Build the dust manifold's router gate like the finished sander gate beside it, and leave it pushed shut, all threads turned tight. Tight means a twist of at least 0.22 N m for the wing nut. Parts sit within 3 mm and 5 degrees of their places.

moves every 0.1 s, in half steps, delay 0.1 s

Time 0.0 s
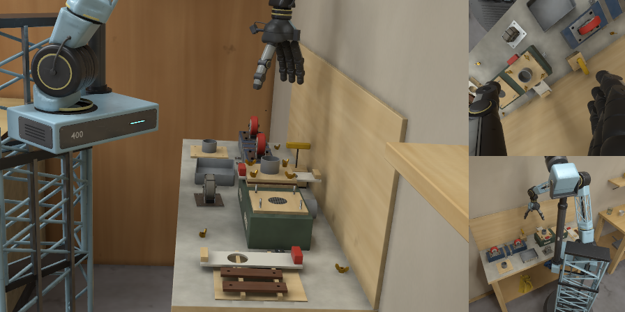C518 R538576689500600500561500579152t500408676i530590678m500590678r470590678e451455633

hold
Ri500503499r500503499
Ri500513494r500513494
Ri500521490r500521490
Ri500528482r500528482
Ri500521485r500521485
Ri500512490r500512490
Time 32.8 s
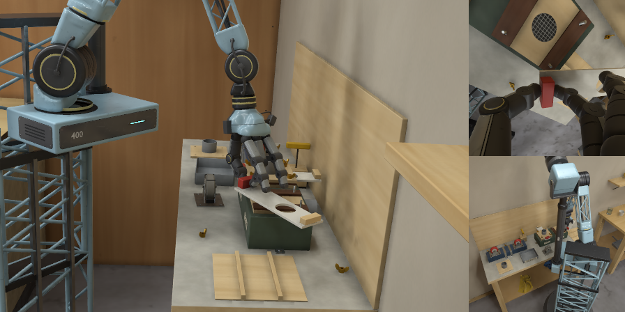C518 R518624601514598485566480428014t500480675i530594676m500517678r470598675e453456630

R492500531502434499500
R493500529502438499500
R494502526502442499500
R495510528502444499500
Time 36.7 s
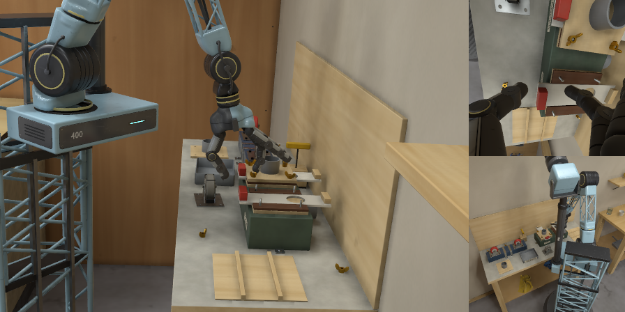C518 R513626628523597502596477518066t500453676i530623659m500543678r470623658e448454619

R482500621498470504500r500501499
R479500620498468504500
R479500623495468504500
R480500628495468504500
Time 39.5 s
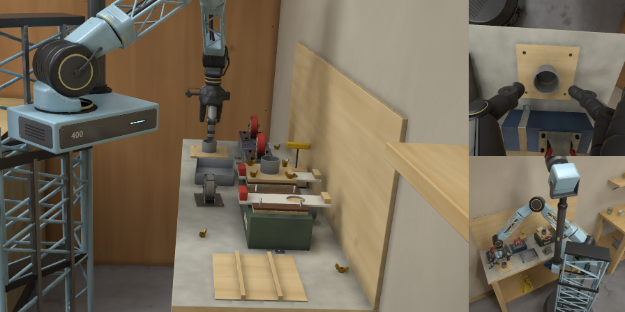C518 R490646790500600500494500600075t500450676i530625657m500548678r470625657e478502704

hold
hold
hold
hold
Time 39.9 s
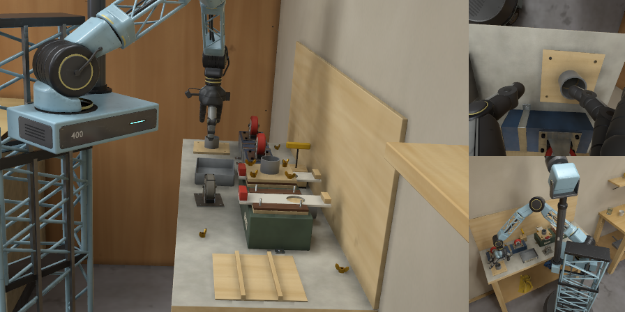C518 R490646790500600500494500600075t500450676i530625657m500548678r470625657e478501704

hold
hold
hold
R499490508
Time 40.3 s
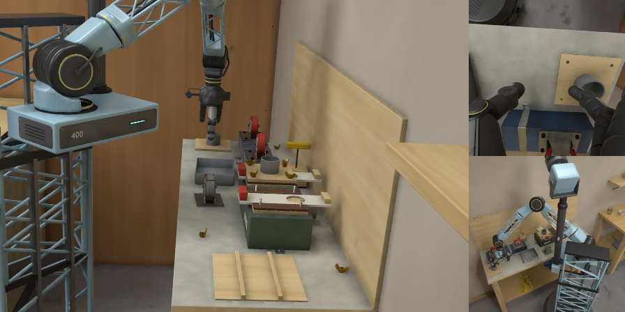C518 R490646790500600500494500600075t500450676i530625657m500548678r470625657e478501703

R501480523
R504482554500502500500
R505492580
R507500597500502500500
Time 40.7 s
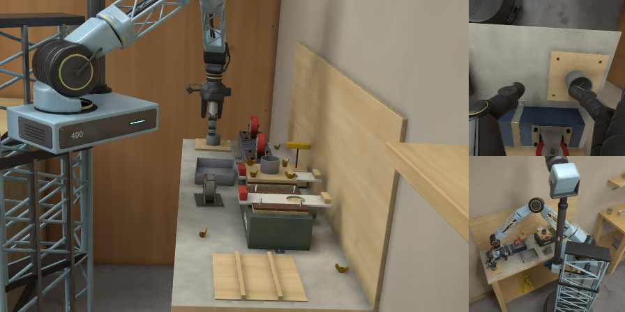C518 R490643798500600500495500600075t500450676i530625657m500548678r470625657e477503706

R507504591502504499500
R505514561
R502522530
R501516510
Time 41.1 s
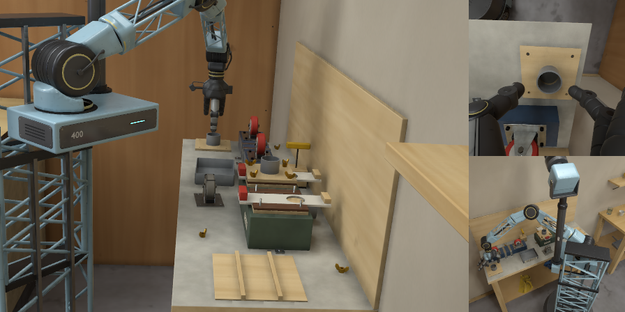C518 R492645814500600500497500600075t500450676i530625657m500548678r470625657e475514717

hold
R499498498
hold
R500504497
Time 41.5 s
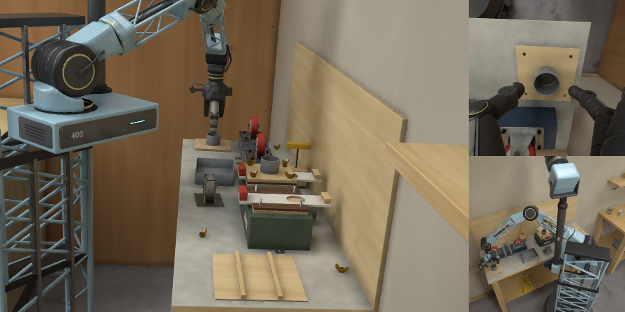C518 R492646815500600500496500600075t500450676i530625657m500548678r470625657e475516718

R502520499
R500538500
R500548500
R499546498
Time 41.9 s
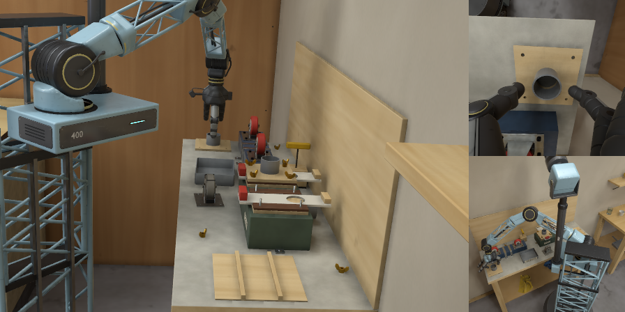C518 R492652815500600500496500600075t500450676i530625657m500548678r470625657e475518719

R499528498
R499510498
hold
hold
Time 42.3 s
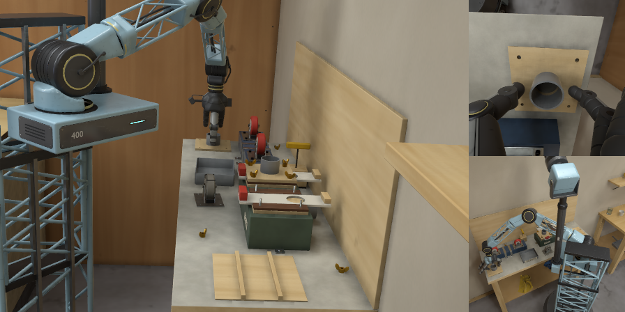C518 R492657815500600500496500600075t500450676i530625657m500548678r470625657e476522721

hold
R500500500t500502500m500498500
Rt500505500m500495500
hold
R500500500t500505500m500495500
Rt500505500m500495500
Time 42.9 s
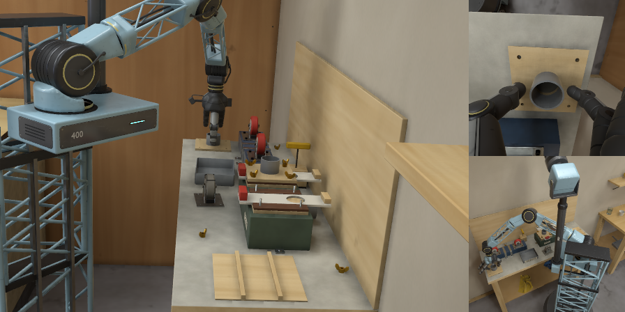C518 R492657815500600500496500600069t500453676i530625657m500545678r470625657e476522721

R499500498t500505500m500495500
Rt500505500m500495500
Rt500505500m500495500
Rt500505500m500495500
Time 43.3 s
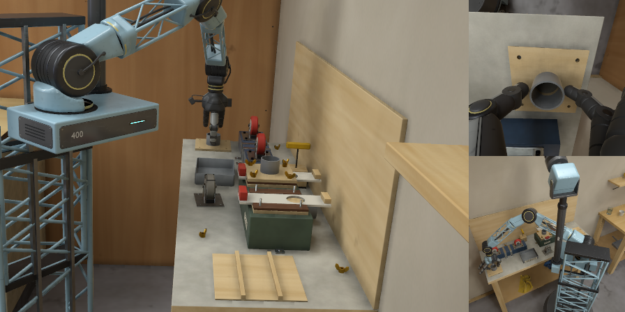C518 R492657815500600500496500600059t500457676i530625657m500539678r470625657e476522721

Rt500505500m500495500
Rt500500501m500499500
Rt500508499i500498502m500487497r500497502
Rt500517496i500495505m500474492r500494505
R500496500t500524493i500492506m500464487r500493506
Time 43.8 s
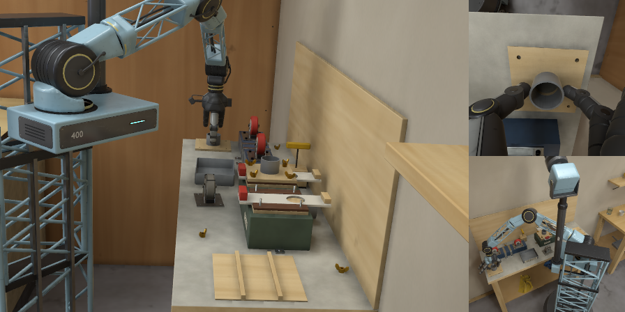C518 R492657815500600500496500600052t500461676i530625657m500536678r470624657e476522721

R500482500i500492507m500466488r500492506
R499462498t500525493i500492506m500464488r500492506
R500436494t500524493i500492506r500492506e500464479
R502414487i500492506m500464487r500492505e500450469
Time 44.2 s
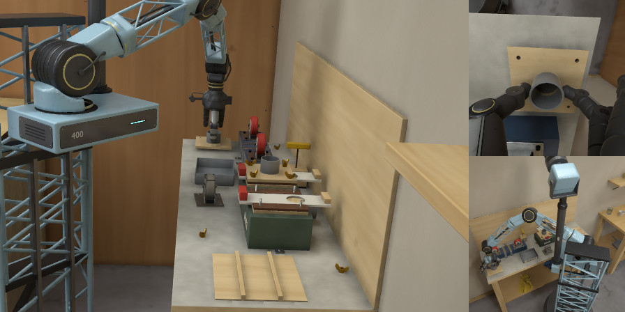C518 R492654815500600500496500600049t500462676i530616664m500534678r470615665e475520720

R509396471i500492505r500492505e501432455
R512388450i500493504r500492505
R520394425i500497502r500492505
R524408408i500496502r500492505
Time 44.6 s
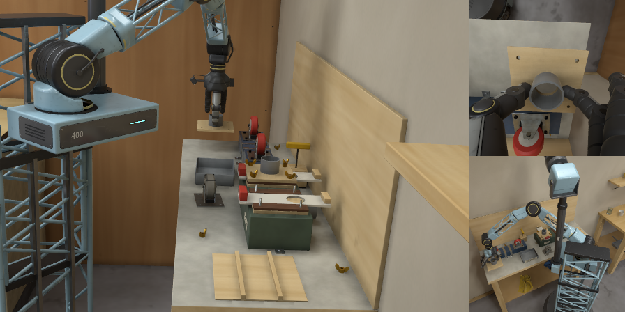C518 R494633809501600501496499600048t500463676i530606671m500535678r470606671e475506710

R530426393i500495502
R532442383i500497501
R534458376i500496502r500499500
R535470372i500495502
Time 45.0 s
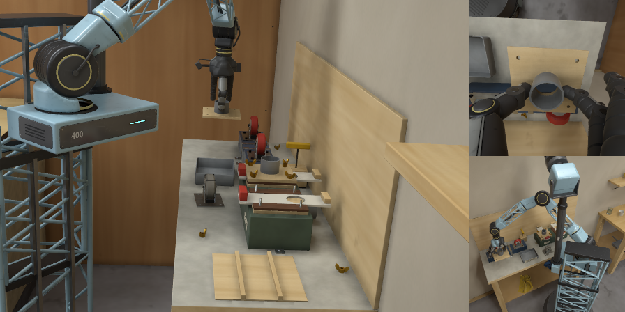C518 R499617788501600501496499600048t500463676i530601674m500535678r470598675e475488691

R535480372
R534486371r500498501
R536492369i500498501r500497501
R536496369498498501500
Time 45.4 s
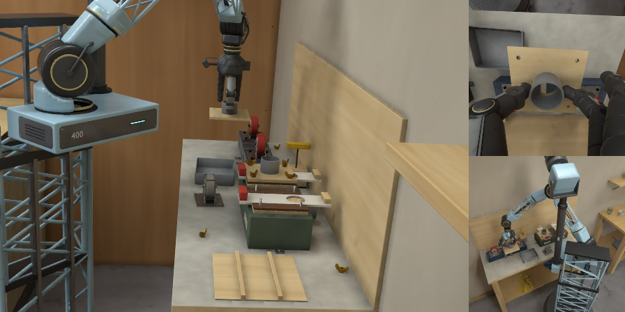C518 R506612761501600501496499600048t500463676i530596676m500535678r470598675e474476672

R536498369
R535498372
R535498372
R535500372
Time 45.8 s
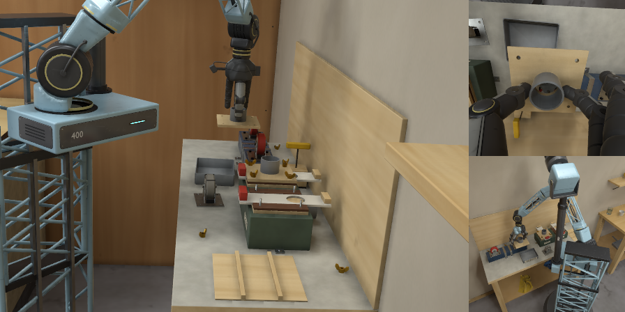C518 R514612734500600501495499600048t500463676i530595676m500535678r470595676e472469654

R536500369
R534500371
R534498371
R535498372497500500500
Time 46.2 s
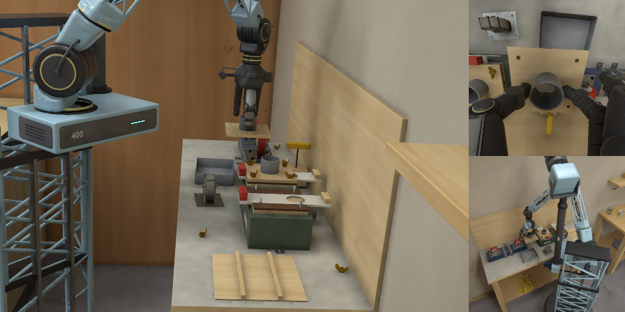C518 R521612707500600501495499600048t500463676i530595676m500535678r470595676e468465638

R535498372e487494429
R535500372e488498431
R536500369
R535498372
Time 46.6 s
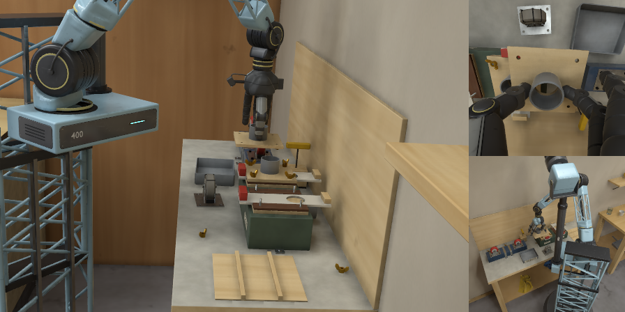C518 R528612679500600500495500600048t500463676i530595676m500535678r470595676e465464623

R534498374
R535500372500498500500
R535500372
R535500372
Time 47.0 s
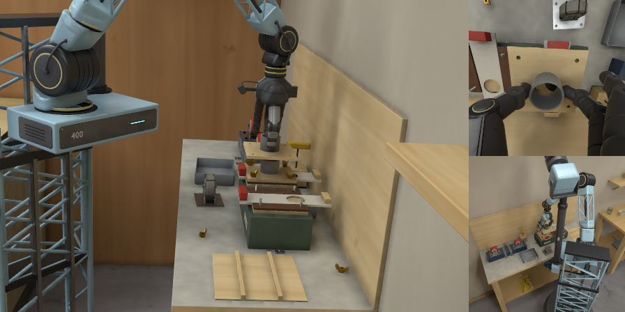C518 R535612652500600501494499600048t500463676i530595676m500535678r470595676e462464610

R534502374
R532510378
R529530399
R521546426
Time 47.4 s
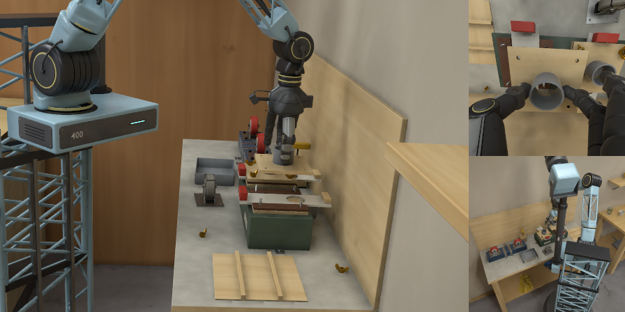C518 R542613626500600501494499600048t500463676i530595676m500535678r470595676e461467597

R510550462
R504540486
R500522500
hold
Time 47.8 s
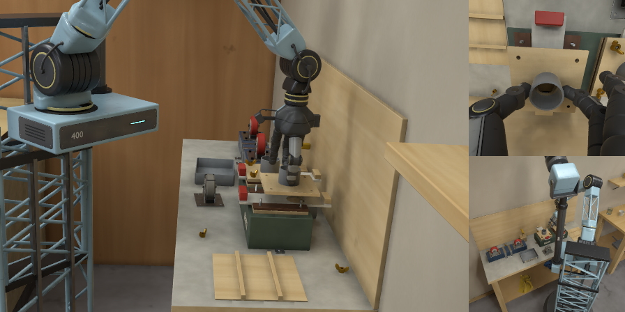C518 R545623615500600501494499600048t500463676i530595676m500535678r470595676e466473591

hold
hold
hold
hold
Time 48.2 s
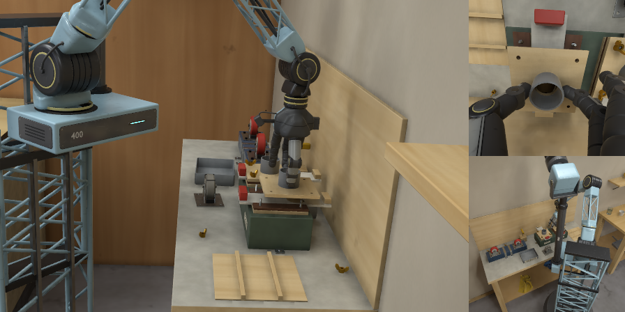C518 R545624615500600500494500600048t500463676i530595676m500535678r470595676e466473591

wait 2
R498500501
R493500501
R489500499
R487500498
R487502498
